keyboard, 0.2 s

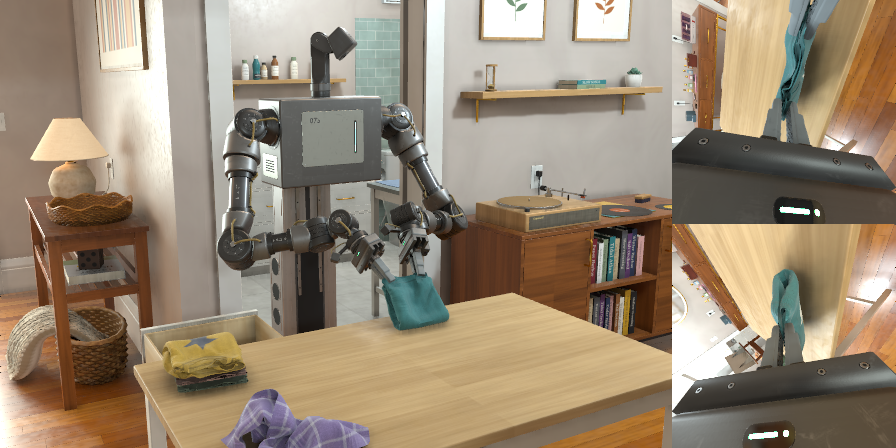R 134 536 1816, 57 62 -53, -30 76 57, 5. L 220 536 1863, 11 62 -78, -30 77 57, 9. Base. Camera 1445, 0 21 98, 100 1 0

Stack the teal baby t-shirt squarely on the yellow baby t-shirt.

R> x3 L> x1
